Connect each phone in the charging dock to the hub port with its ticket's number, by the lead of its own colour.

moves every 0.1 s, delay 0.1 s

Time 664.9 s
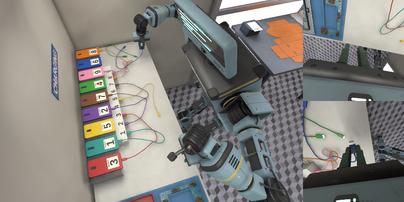C558 R482735503499600500596501527015e547684546 L535700299500600499471500596023e595674261

R517495447500469499500
R511496447499470500500
R504497446499471500500
R499497445500472500500e448500474
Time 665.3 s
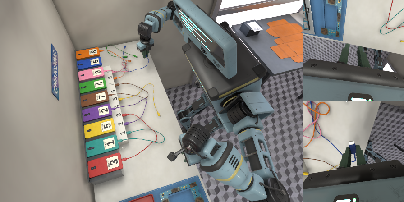C558 R489733479499600500573500568015e534685542 L535700299500600499471501596023e595674261

R496497445500473500500e448497468
R495496446500473500500e451496465
R493498446500472500500
R484499449499472500500
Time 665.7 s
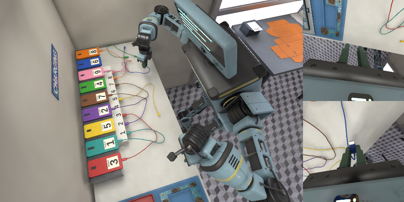C558 R488731455500600500538500592015e512684528 L535700299500600499471501596023e595674261

R475500453499472500500
R466502459500473500500
R460504464500475501500
R457510469499479501500e481503465
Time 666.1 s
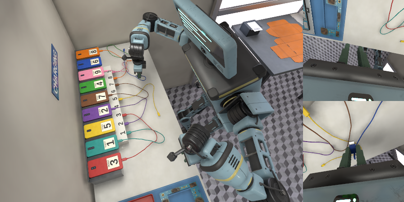C558 R477731434501600500496500600015e495685509 L535700299500600499471501596023e595674261

R456517473499484501500e485505468
R459528479500491501500e488511471
R464536485500497501500e492515477
R473536491e495515484
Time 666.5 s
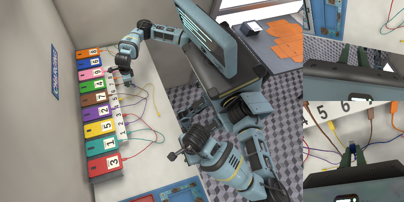C558 R459739422501600500472500596015e487688494 L535700299500600499471501596023e595673261

R483530496
R492519500
R497505501
R499500501
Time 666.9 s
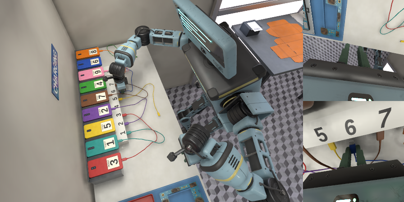C558 R451752419500600500471500596015e486693488 L535700299500600499471500596023e595674261

hold
hold
hold
hold
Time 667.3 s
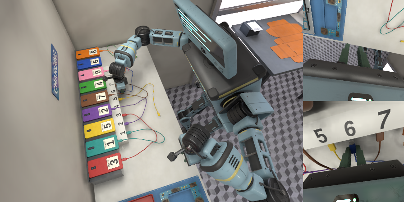C558 R451752419500600500471500596015e486693488 L535700299500600499471500596023e595674261

hold
hold
hold
hold
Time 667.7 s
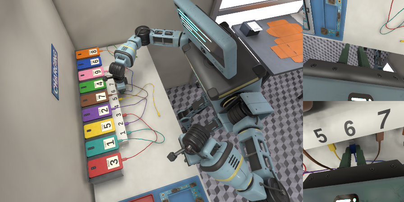C558 R451752419500600500471500596015e486694488 L535700299500600499471500596023e595674261

hold
hold
R496500502
R493500504
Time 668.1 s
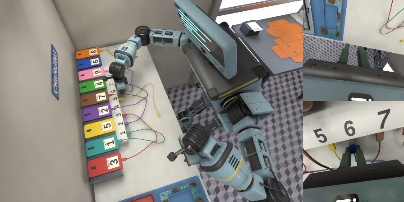C558 R451752419500600500471500596015e486694488 L535700299500600499471500596023e595674261

R492500502
R492500499
R491500497500500501500
R488500496499500502500
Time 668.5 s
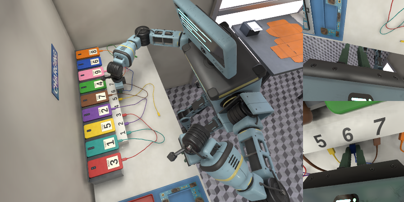C558 R447752420500600500471500596015e485694487 L535700299500600499471500596023e595674261

R486500496499500503500
R484501495499500504500
R487500496
R488500496
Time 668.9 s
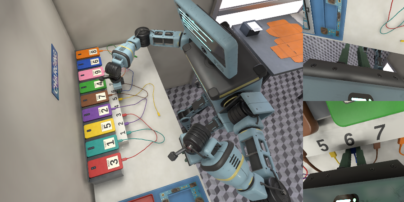C558 R445752419500600500471500596015e485694485 L535700299499600499472500596023e595674261

R494500498498501502500
R500500500499501500500
R501500500
hold
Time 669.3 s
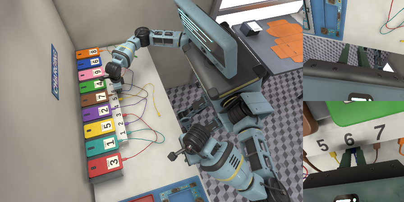C558 R445752419500600500471500596015e485694486 L535700299500600499471500596023e595674261

hold
R500500499500500500512
hold
hold
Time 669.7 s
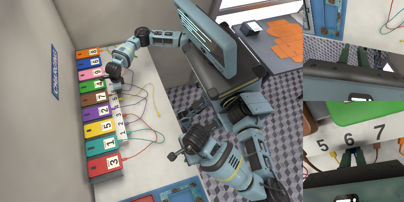C558 R445752419500600500471500596016e485694486 L535700299500600499471500596023e595674261

hold
R501497501
R501486501
R501473501
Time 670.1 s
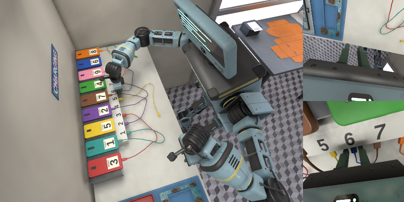C558 R446751419500600500471500596027e485694486 L535700299500600499471500596023e595674261

R502460502500501500500e500479503
R502454506500503500500e501476506
R500464522500511500500e505483517
R499479538500519499500e510491529
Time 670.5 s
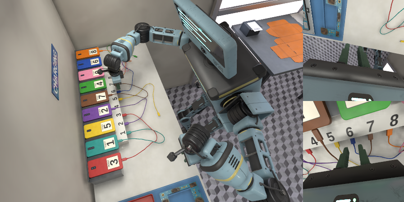C558 R446735421500600500473500596027e485686488 L535700299500600499471500596023e595674261

R497491548500524499500
R496501551500526500500
R496505552500527500500
R496506552500527499500
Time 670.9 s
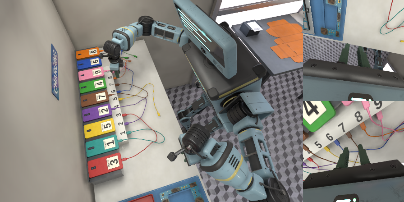C558 R445730440500600500507500600027e491684502 L535700299500600499471500596023e595674261

R496506552500527499500
R496505552500527500500e521499529
R496504552500527500500
R496504552500527500500
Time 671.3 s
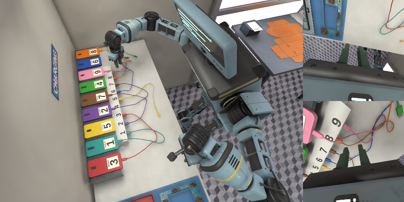C558 R444733463500600500547500588027e500685516 L535700299500600499471500596023e595674261

R496506552500526499500
R496506552500526499500
R496505552500527500500
R496504552500527500500
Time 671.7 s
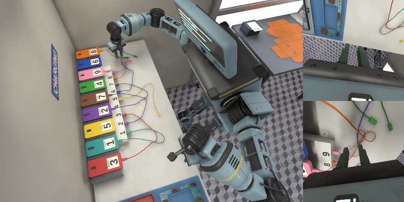C558 R442735487500600499579500562027e509686525 L535700299500600499471500596023e595674261

R496505552500527500500
R496505552501527500500
R496506552501527500500e508496507
R496508549500525500500
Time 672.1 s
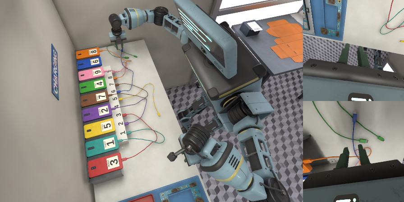C558 R441737510500600500597500524027e515687531 L535700299500600499471500596023e595674261

R497514536500518500500
R498519521500510500500
R499513509500504500500
hold
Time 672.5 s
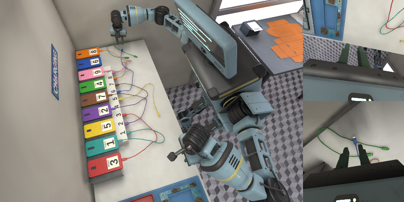C558 R439743526500600499600500496027e516687532 L535700299500600499471500596023e595674261

hold
R500500499
hold
hold
hold
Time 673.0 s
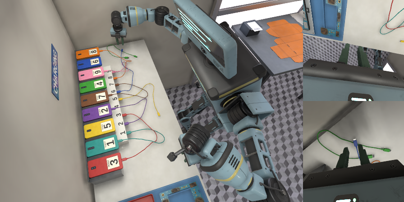C558 R439744527500600499600500495027e517687532 L535700299500600499471500596023e595674261

R500501499
hold
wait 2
R501506492500500500490
R502513485
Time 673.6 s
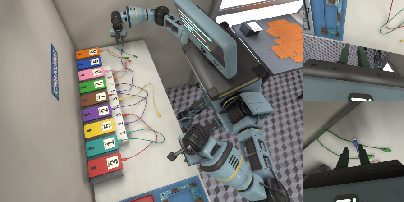C558 R439744526500600499600500495027e516688532 L535700299500600499471500596023e595674261

R502517481
R502519480
R502522484500499500500
R501523490
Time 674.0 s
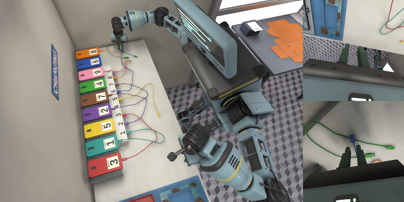C558 R440751519500600500600500495017e516689532 L535700299500600499471500596023e595674261

R501518495
R500512499
hold
R500504501
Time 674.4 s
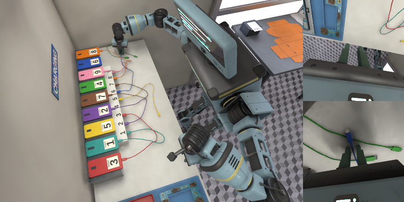C558 R441759516500600500600500496017e515691531 L535700299500600499471500596023e595674261

hold
hold
R500504501500500500503
hold
R501503504
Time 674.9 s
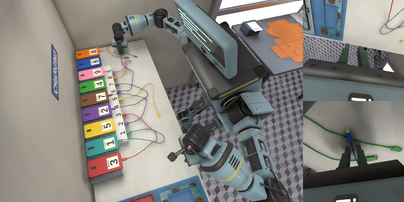C558 R440759516500600500600500496020e515691531 L535700299500600499471500596023e595674261

R501503509
R501503515
R502503518
R502503519
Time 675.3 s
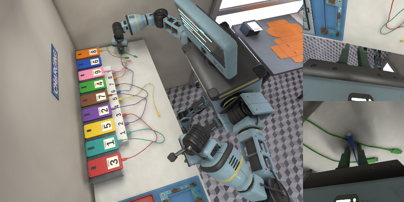C558 R440759518500600499600500496020e516691531 L535700299500600500471500596023e595674261

R501503519
R501503519
R501503519
R501503513
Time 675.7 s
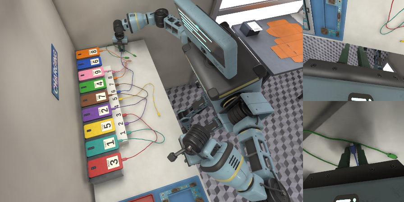C558 R441759525500600499600500496020e517691532 L535700299500600499471500596023e595674261

R501503504
R500503497
R500503493
R500503492
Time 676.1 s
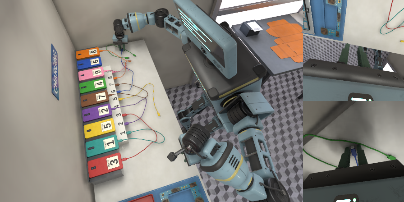C558 R441759526500600500600500495020e517691532 L535700299500600499472500596023e595674261

R500503492
hold
hold
hold
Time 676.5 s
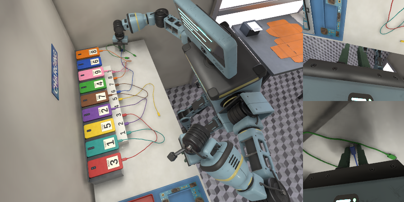C558 R441759525500600501600500496020e517691532 L535700299500600499471500596023e595674261

hold
R499502496499500501480
hold
hold
hold
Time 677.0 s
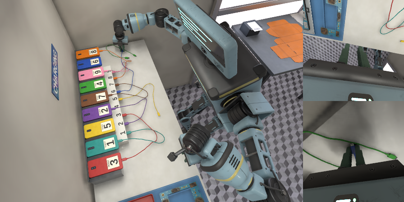C558 R441759524500600501600500496011e517691532 L535700299500600499471500596023e595674261

R499502498499500500500
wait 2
R499488497
R499472496499499501500
R501457494500493500500
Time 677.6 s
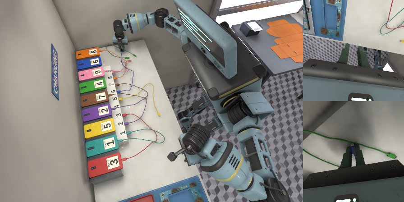C558 R441757523500600500600500496011e517691532 L535700299500600499471501596023e595674261

R502451489500484500500e500486501
R500455482500473500500
R499463475501464500500
R498473469501460500500
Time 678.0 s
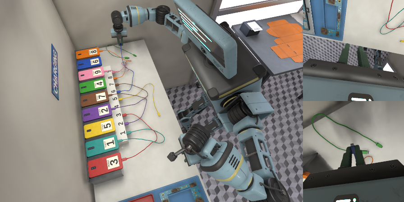C558 R441737519499600499598501520011e517686533 L535700299500600499471500596023e595674261

R497481466500459500500
R496486463500459500500
R496488462500459500500
R494492462500459500500e483495485
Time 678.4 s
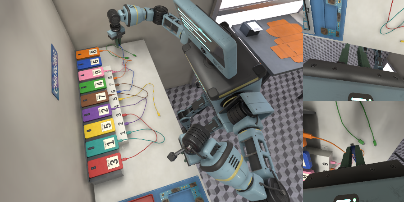C558 R440728504500600500568500573011e512685529 L535700299500600499471501596023e595674261

R492496462500460500500e484495484
R489501461500459501500e480499480
R485507461500460501500e479501477
R478515465500466501500
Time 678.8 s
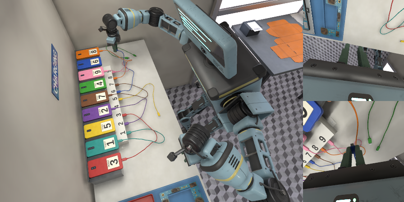C558 R436725487500600500511500599011e504683521 L535700299500600499471501596023e595674261

R472520470500474501500
R469519479500485500500
R472513488
R483507495
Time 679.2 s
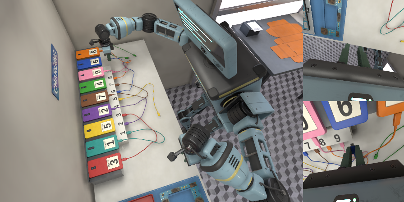C558 R425733474501600499472501596011e494685507 L535700299500600499471501596023e595674261

hold
hold
hold
R500500500
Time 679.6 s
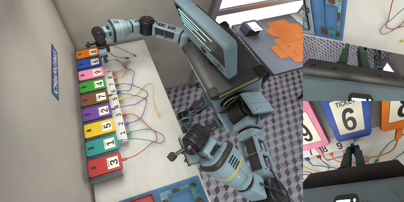C558 R420735472500600499471501596011e491686503 L535700299500600499471501596023e595673261

hold
R497500501
R493499504
R490499503
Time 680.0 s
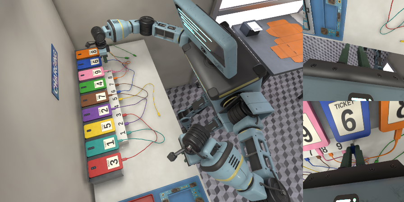C558 R420735473501600499472501596011e491686502 L535700299500600499471500596023e595673261

R491500500500500501500
R492500498
R491501498500500501500
R490501497500500502500
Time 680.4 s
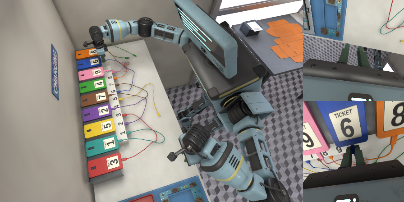C558 R416734473500600499472501596011e489685498 L535700299500600499471500596023e595673261

R488501496500500503500
R488501496499500503500
hold
R493501498499500503500
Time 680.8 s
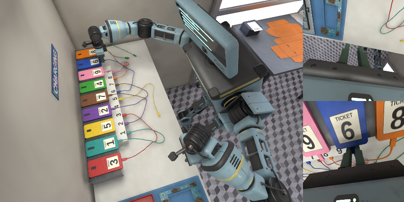C558 R415734473500600500472501596011e488685495 L536700299499600499472500596023e595673261

R498501499500500501500
R500501499
R500501499
hold
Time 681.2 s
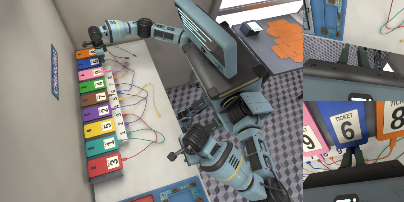C558 R415734473500600500471500596011e488685497 L535700299500600499471500596023e595673261

R499501499500500500500
hold
hold
R500501499500500500516
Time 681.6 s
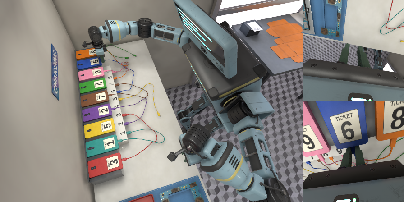C558 R415734473500600500471500596011e488685497 L535700299500600499471500596023e595673261

hold
hold
hold
R501493501500499500500
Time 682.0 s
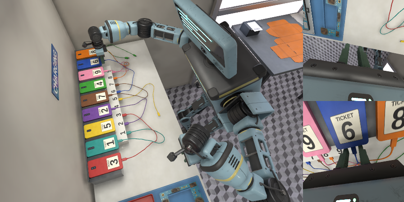C558 R415735473500600500471500596027e488686497 L535700299500600499471500596023e595674261

R503482502500497500500
R508479506500488500500e505487511
R515487511500474500500
R518497515500465501500
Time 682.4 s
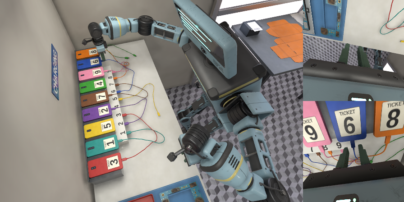C558 R418728475500600500458500591027e489682499 L535700299500600499471500596023e595674261

R518503515500463501500
R518506515500462500500
R518507515500462500500
R517507515500462500500
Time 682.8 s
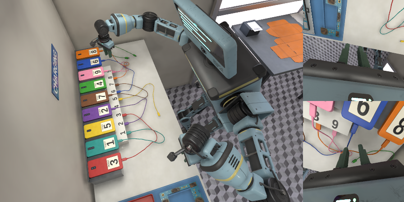C558 R426730481500600500415500553027e496684510 L535700299500600499471500596023e595674261

R518507515501462500500e514501519
R518507515501462501500e516500520
R518507515500462501500e516502519
R518507515500462500500e517502518
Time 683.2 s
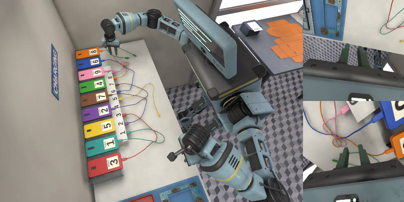C558 R434733488500600500400500498027e503685519 L535700299500600499471500596023e595674261

R517507514500462500500
R517507514500462500500
R518507515501462501500
R518506515501462501500
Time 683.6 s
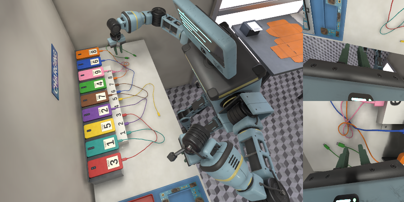C558 R441736494500600500418500443027e510686527 L535700299500600499471500596023e595674261

R518507515500462500500
R517507515500462500500
R517508515500462500500
R515510512500468500500
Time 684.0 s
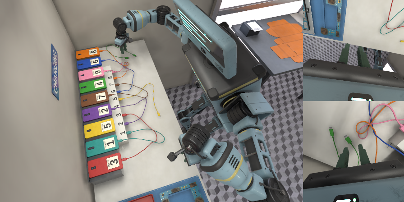C558 R449739501500600500463500407027e519687533 L535700299500600499471500596023e595674261

R511514509500477500500
R507513505500486500500
R502507502500494500500
hold
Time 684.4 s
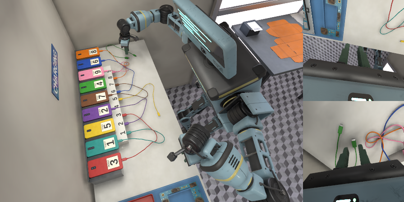C558 R454744504500600499493499400027e524688537 L535700299500600499471500596023e595674261

R500500500
hold
R498506500500501500500
R493518499500503500500
R491527498500504500500e492503495
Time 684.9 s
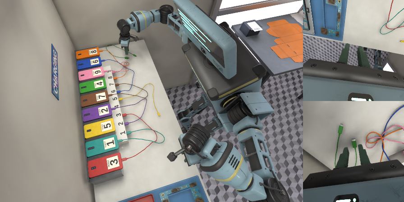C558 R454745504500600499493499400027e524688537 L535700299500600499471500596023e595674261

R493531499500503500500e492503495
R495526499500502501500
R498518500
R500509500
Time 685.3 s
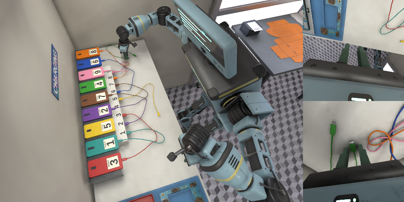C558 R450757504500600500488500401027e521690535 L535700299500600499471501596023e595674261

hold
hold
hold
R501504500500500499473
hold
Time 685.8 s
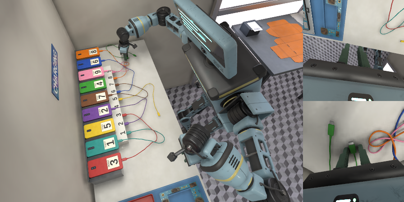C558 R450759504500600500488500401027e520690534 L535700299500600499471500596023e595674261

hold
hold
R501496496
R503483497
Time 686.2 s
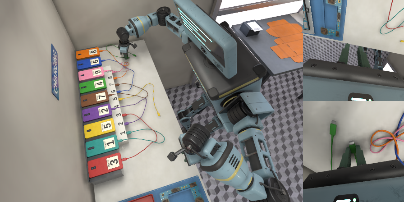C558 R450759505500600501488501401015e520690534 L535700299500600499471500596023e595674261

R508467496499505500500
R518459491499514500500
R526460484500523500500
R533468476500532499500
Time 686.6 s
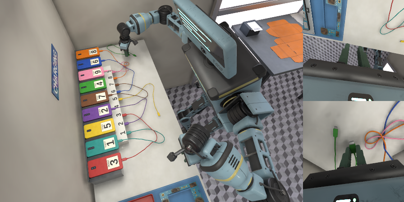C558 R454747502500600499478499402015e524688537 L535700299500600499471500596023e595674261

R535478469500536499500
R533485463499537499500
R530489459499536498500
R527493456499535498500
